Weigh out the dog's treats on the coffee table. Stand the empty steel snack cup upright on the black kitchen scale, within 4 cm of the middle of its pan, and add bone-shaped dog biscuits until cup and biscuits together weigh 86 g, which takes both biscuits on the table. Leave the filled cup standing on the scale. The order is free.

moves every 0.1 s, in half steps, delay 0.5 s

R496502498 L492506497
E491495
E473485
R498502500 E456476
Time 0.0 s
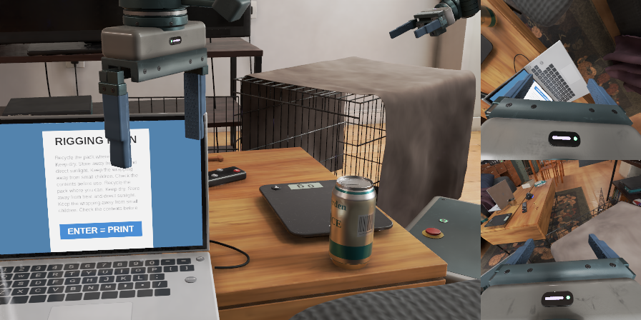C518 R611546677414538466468513594110e734496661 L479546407501600501447501415110e558459428

E455475
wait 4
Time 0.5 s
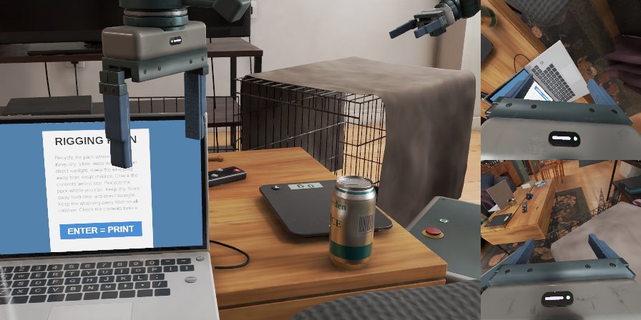C518 R611546677414538466468513594110e734496661 L479546407500600501447501415110e558459428

hold
hold
hold
L487502520497510497500
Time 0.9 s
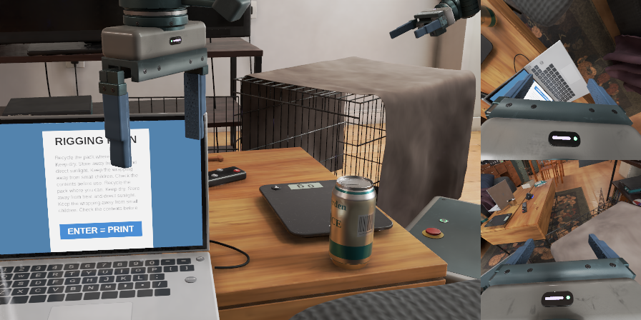C518 R611546677414538466468513594110e734496661 L479546407500600500447501415110e558459428

L482500545496522493500
L478496573492536488500
L475494586490544486500
L472494596488548487500
L470492598486548487500
L471490600484548488500
L471490600484548488500
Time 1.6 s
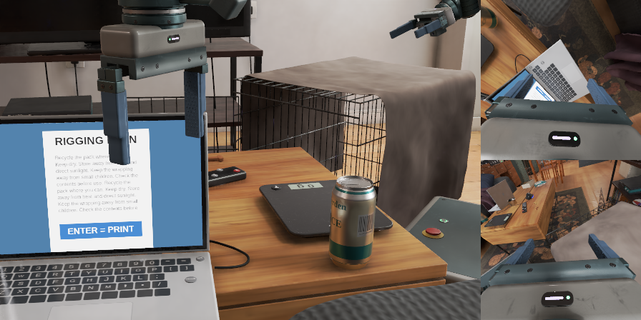C518 R611546677414538466468513594110e734496661 L478546411502600499441501419110e557461429

L469490601483550491500
L469490601483550492500
L467488601483550492500
L467488601484548494500
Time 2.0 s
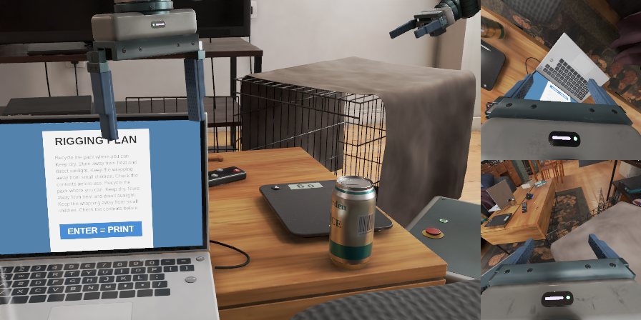C518 R611546677414538466468513594110e734496661 L476544424508599492425501434110e556465432

L465492602482548495500
L465500602480548497500
L465514600480548497500
L466530596481548499500
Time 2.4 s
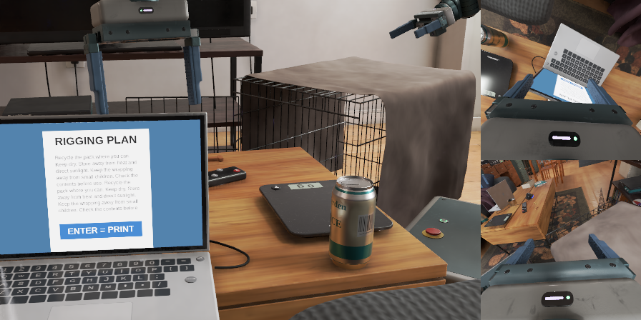C518 R611546677414538466468513594110e734496661 L471542442509597479408500460110e552478442

L466552583481550499500
L468572568482550501500
L472590546482550503500
L475602528480550504500
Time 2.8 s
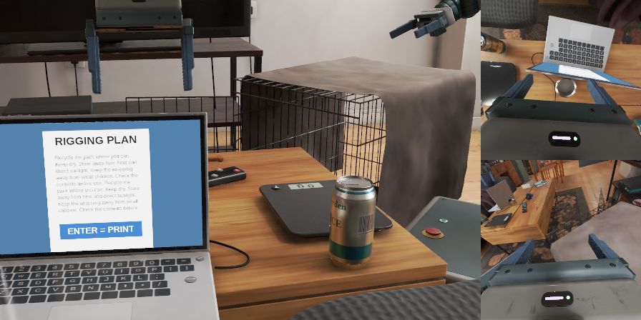C518 R611546677414538466468513594110e734496661 L466540458505595468401500486110e549489454

L480608510481550506500
L484612501481550508500
L484612494484548509500
L485608492484548509500
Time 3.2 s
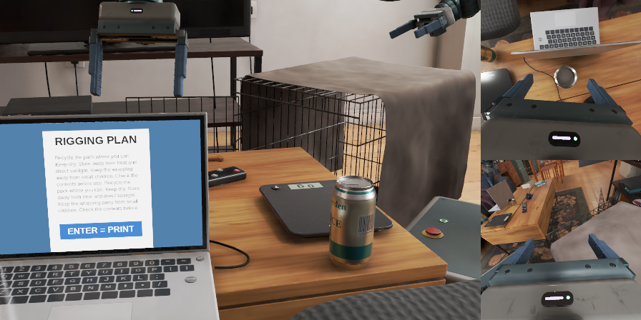C518 R611546677414538466468513594110e734496661 L462548471495591459401501513110e549500468

L485594492488540508500
L488576493490534507500
L493550496
hold
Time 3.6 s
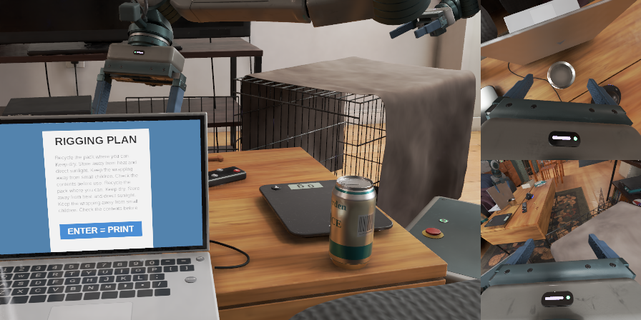C518 R611546677414538466468513594110e735496661 L459564473480586453408501540110e555508474

hold
hold
hold
hold
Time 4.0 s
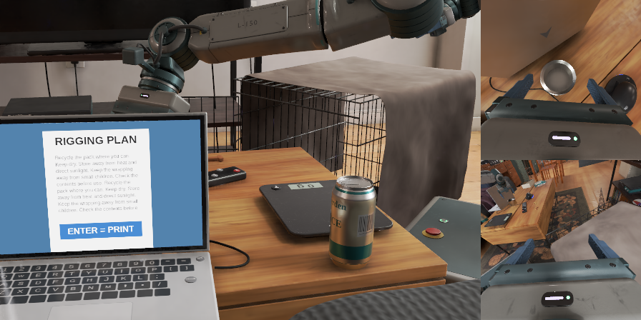C518 R611546677414538466468513594110e734496661 L457578473466581453419501559110e558511477

hold
L493508498
hold
hold
hold
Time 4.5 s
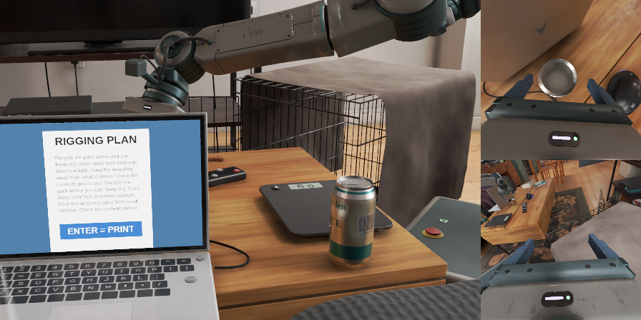C518 R611546677414538466468513594110e734496661 L457580472464581453421500561110e559512477

hold
L502518491
L503534482500502500500
L496554472
L486566467
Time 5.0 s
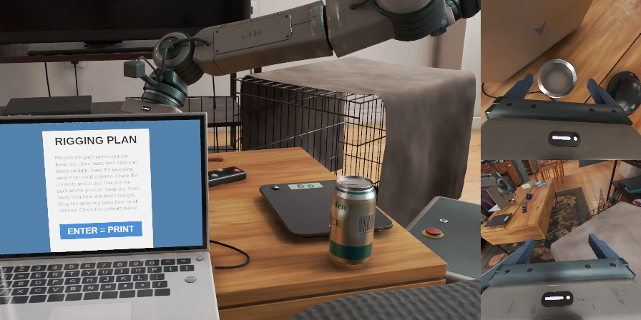C518 R611546677414538466468513594110e734496661 L456580472464581453420500561110e558512478

L480566468
L479560473
L481548478
L485536484
L488524489
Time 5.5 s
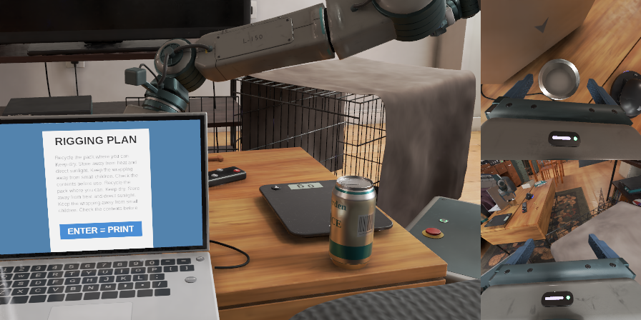C518 R611546677414538466468513594110e734496661 L457585469464581453421500561110e557512479

hold
hold
L496506499502500499476
hold
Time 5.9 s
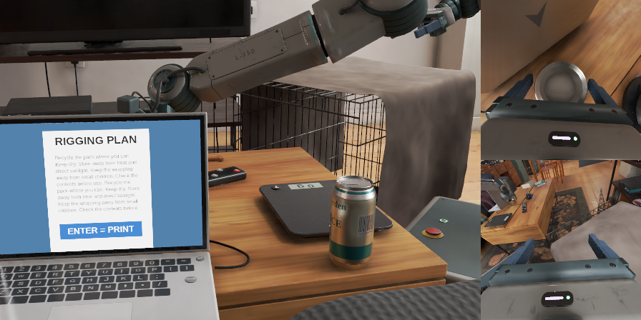C518 R611546677414538466468513594110e734496661 L454594465464581453421500561110e552510484

hold
hold
hold
hold
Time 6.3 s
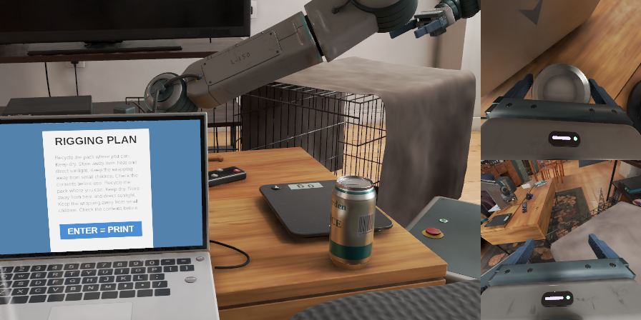C518 R611546677414538466468513594110e734496661 L453595464464581453421500561110e551510485

hold
hold
L504484499500502500500
L515460502500504500500
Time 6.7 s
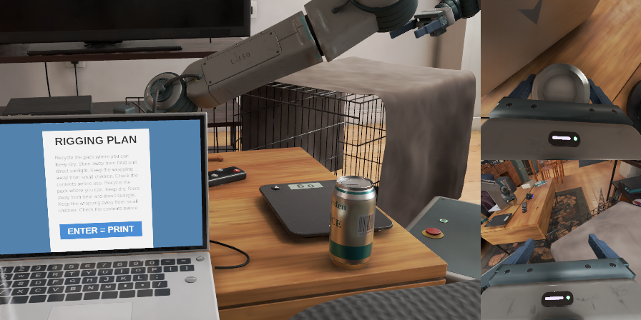C518 R611546677414538466468513594110e734496661 L453595464464581454421500561095e551509485

L542438508500512500500
L575430520500518500500
R498500499 L607440529499524498500
L625456534499526498500
L636474537499526498500
L640486538501526498500
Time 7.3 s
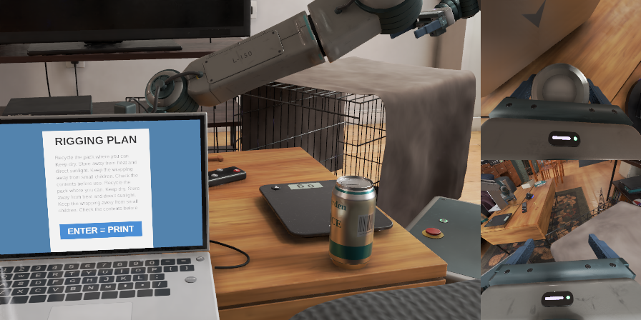C518 R611546677414538466468513594110e734496661 L454592464463581454422500562095e556511479

L642492537501526498500
L642496536502528499500
L642502536500528500500
L642506536500526500500
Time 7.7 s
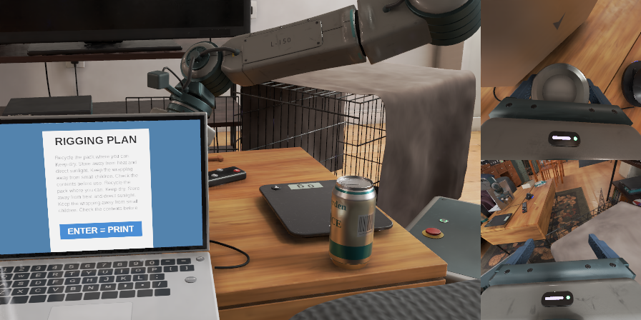C518 R611546677414538466468513594110e735496661 L468582468459581458429500570095e571511464

L642514537500526500500
L640522536499526498500
L629530533501524498500
L615536529502522499500
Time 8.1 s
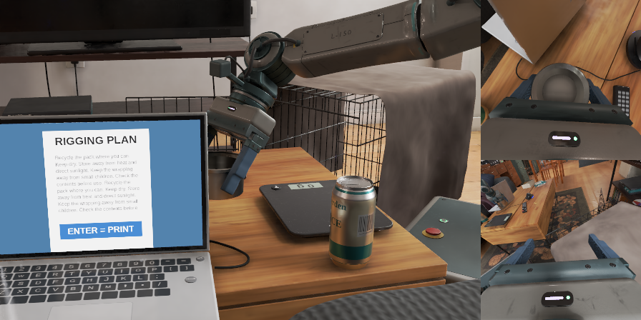C518 R611546677414538466468513594110e734496661 L493579474453581465441500581095e593507448

L590536524502518499500
L565534516500514500500
L536522510
hold
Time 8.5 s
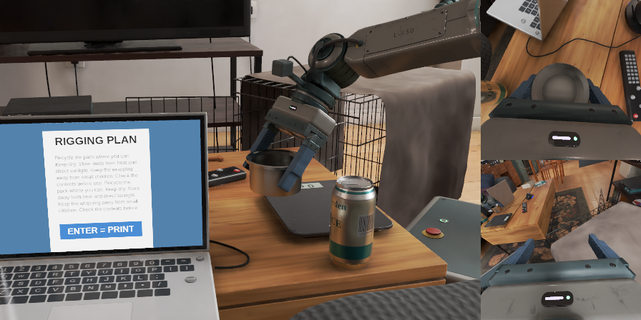C518 R611546677414538466468513594110e734496661 L516581480448581472454500589095e611505443

hold
L502504499
L500504500
hold
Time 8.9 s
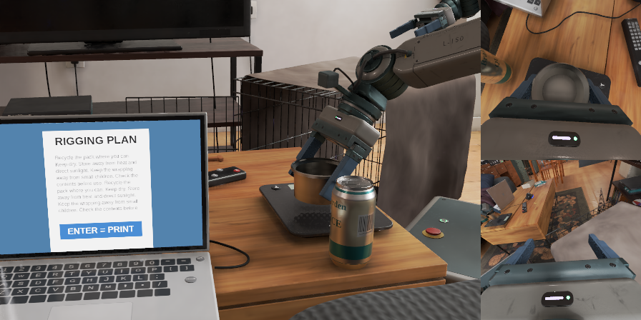C518 R611546677414538466468513594110e734496661 L529586484446581478462500592095e621505444

L498508501
L498516501
L498522501502500499500
L500526500
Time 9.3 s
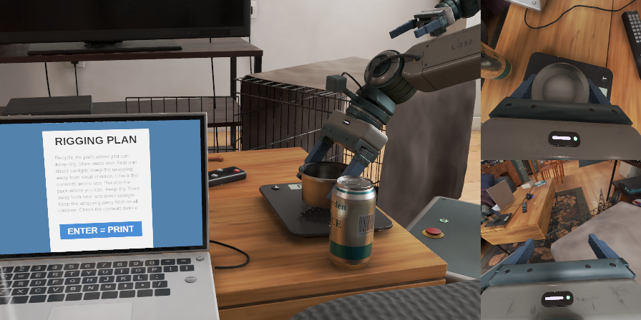C518 R611546677414538466468513594110e734496661 L531587484445581478463500593095e624505445

L499522498501500498515
hold
L498508501
hold
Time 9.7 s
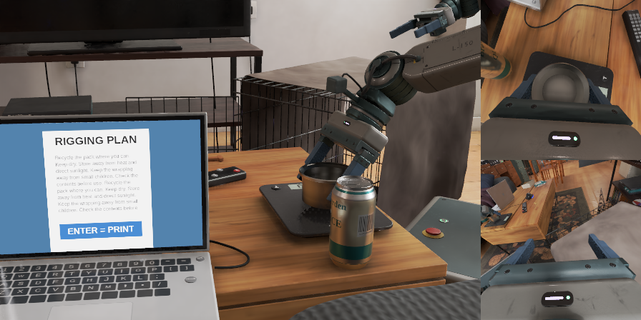C518 R611546677414538466468513594110e734496661 L531588484445581478463500593095e624506446

L498504501500500500500
hold
hold
hold
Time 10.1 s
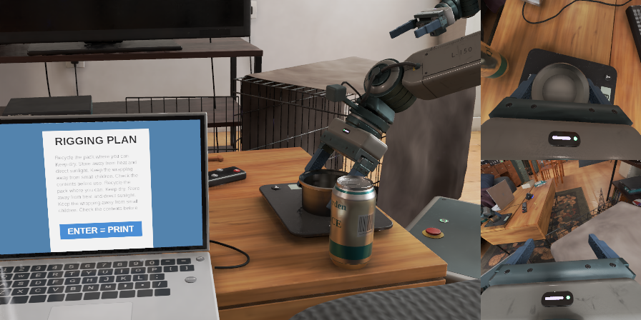C518 R611546677414538466468513594110e734496661 L531591484446581479463500593095e624506447

hold
hold
hold
L500502500
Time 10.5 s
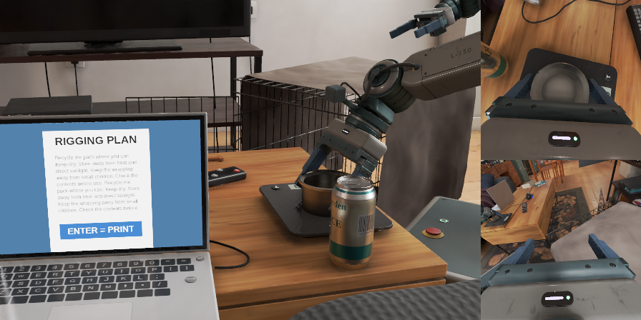C518 R611546677414538466468513594110e734496661 L531591484446581479463500593110e624507447

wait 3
L504482501
L507456504500502500500
L512422513500504500500
L509400524500506500460
L494394552500508500460
L476404576500508500460
L456426600500508500500
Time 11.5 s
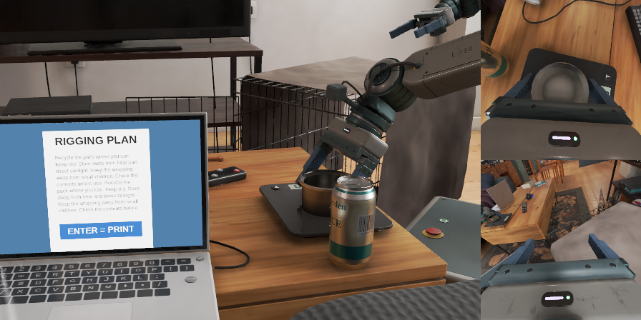C518 R611546677414538466468513594110e734496661 L532588485446581479463500593110e624505446

L443446612500506500460
L435464619498508501468
L430476623499508502500
L428482625501508502500
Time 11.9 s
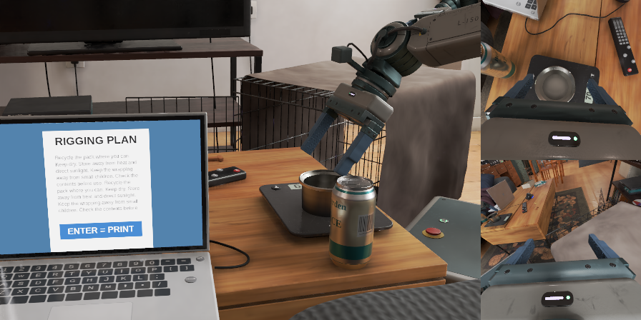C518 R611546677414538466468513594110e734496661 L532572491445581481467500594091e622501441

L426486626501508502500
L426486626500508500500
L426490624500508500500
L426498624500508500500
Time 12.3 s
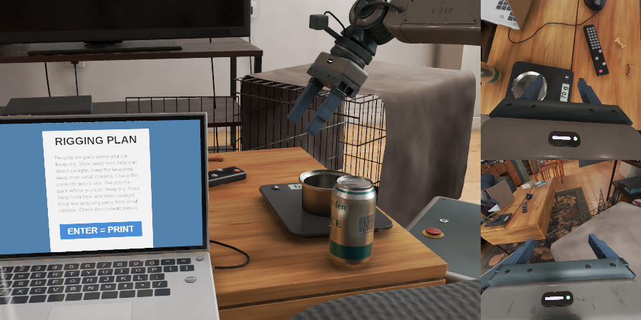C518 R611546677414538466468513594110e734496661 L523565509444581483471500596064e619515459

L426510624501508502500
L427530621501508502500
L430548616501508502500
L435570606500508500500
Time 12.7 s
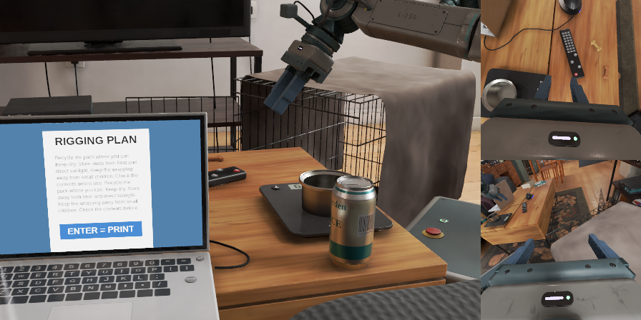C518 R611546677414538466468513594110e734496661 L512562529443581485475500597038e614527483

L441586597500508500500
L448594580500508500500
L458594564501508502500
L468580547
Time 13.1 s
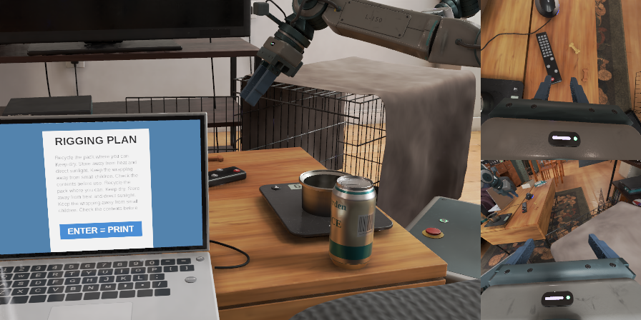C518 R611546677414538466468513594110e734496661 L500565548442580487479500598038e606531506

L479562533
L487540519502504499500
L494522508502502499500
hold
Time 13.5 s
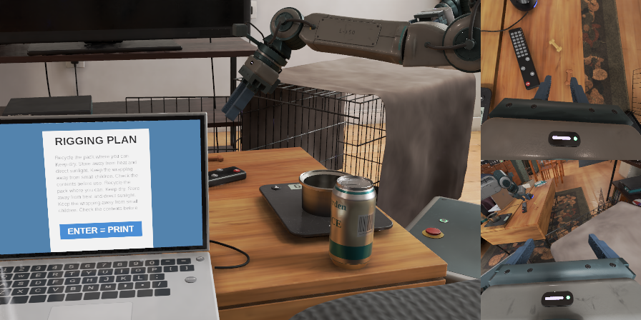C518 R611546677414538466468513594110e734496661 L492578562441580489483501599038e599531519

hold
hold
L489524497
L479544494
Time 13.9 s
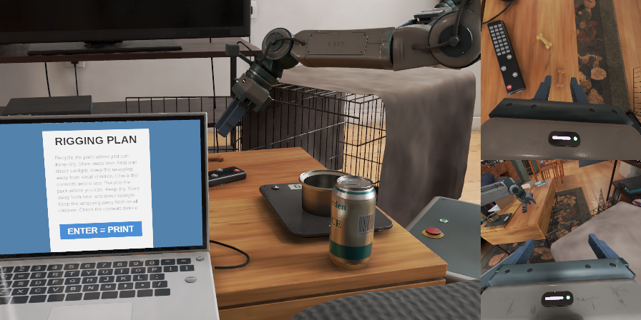C518 R611546677414538466468513594110e735496661 L489586567440580491485500599038e595530523

L471564492
L469570493
L474564495
L480550497
L487532498
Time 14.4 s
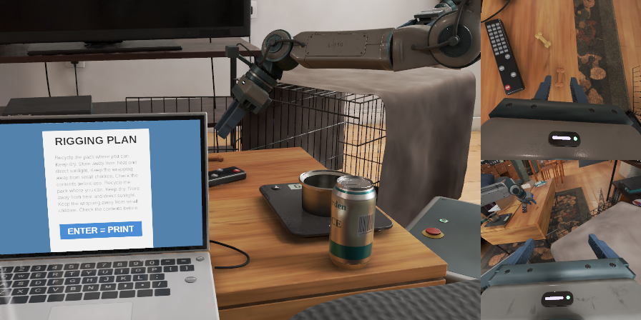C518 R611546677414538466468513594110e734496661 L489587567440580491485500599038e594530523

hold
L496508499500498500500
L500504500499498498469
L500504500
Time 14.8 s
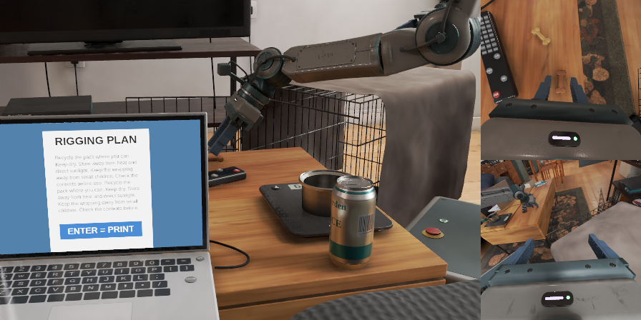C518 R611546677414538466468513594110e734496661 L484596566440580491485500599038e589529524

hold
L498504501500500500500
hold
hold
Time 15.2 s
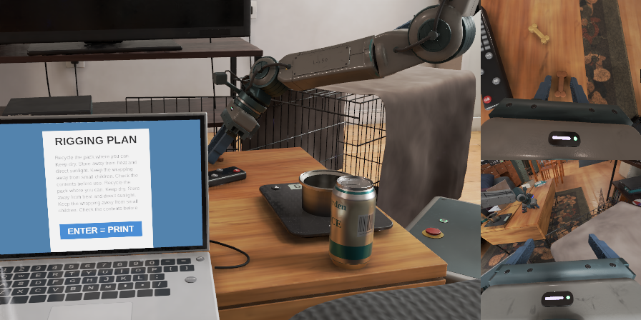C518 R611546677414538466468513594110e735496661 L483600565440580491484500599038e587529525

hold
hold
hold
hold
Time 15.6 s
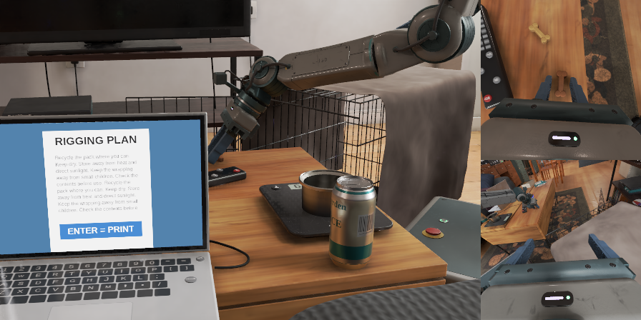C518 R611546677414538466468513594110e735496661 L483600565441580490484500599015e587528525

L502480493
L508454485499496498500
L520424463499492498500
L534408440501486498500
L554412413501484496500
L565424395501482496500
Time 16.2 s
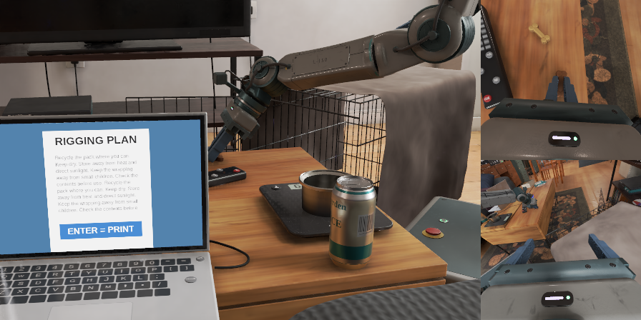C518 R611546677414538466468513594110e734496661 L483599565441580490484500599011e587529525

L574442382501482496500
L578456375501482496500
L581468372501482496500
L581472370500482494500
